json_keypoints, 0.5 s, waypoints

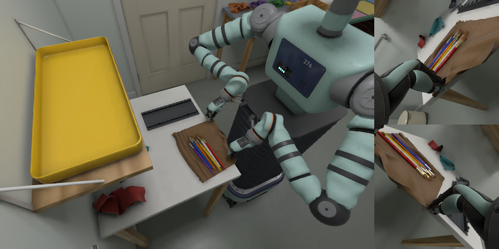R 328 -112 22, 8 0 -100, 100 0 8, 0, tips 11 37 105, 18 42 105, 3 37 105. L 341 89 21, 8 0 -100, -100 0 -8, 0, tips 10 -31 105, 19 -37 104, 7 -41 107. Base. Camera 673 336 709, -26 -53 -80, -91 40 3
{"right": {"points": [318.5, -111.7, 141.8, 318.2, -112.0, 21.4, 338.1, -112.0, 23.0], "thumb": [10.8, 37.2, 104.9], "index": [18.3, 41.7, 105.4], "middle": [2.5, 36.9, 104.9]}, "left": {"points": [331.6, 88.9, 141.1, 330.9, 88.8, 20.7, 350.8, 88.9, 22.2], "thumb": [9.9, -31.4, 105.4], "index": [18.6, -37.2, 103.8], "middle": [7.0, -41.1, 106.7]}, "base": [0.0, 0.0, 0.000]}

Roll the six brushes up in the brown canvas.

{"right": {"points": [318.6, -112.8, 140.1, 307.2, -113.3, 20.1, 331.7, -113.3, 20.2], "thumb": [12.7, 26.8, 104.9], "index": [17.9, 52.9, 105.9], "middle": [2.5, 52.8, 106.0]}, "left": {"points": [331.0, 88.8, 139.6, 319.7, 88.9, 19.6, 343.8, 89.0, 19.7], "thumb": [12.8, -26.6, 103.9], "index": [18.2, -51.4, 105.4], "middle": [3.7, -52.4, 105.2]}}
